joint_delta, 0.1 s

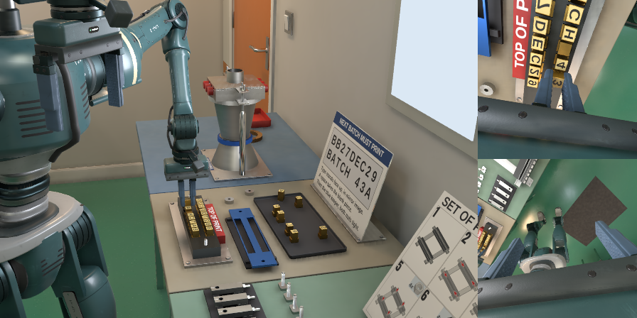R joints 151 41 -119 102 -45 97 -128, 370 -192 520, 0 0 -100, 0 -100 0, 110. L joints 30 106 -96 133 -137 36 2, 132 414 62, 0 0 -100, -76 -65 -1, 15. Torso joints 491. Base. Camera 887 -752 749, -42 82 -38, 89 46 0

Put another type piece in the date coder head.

L500493497497493501507485 B500500500
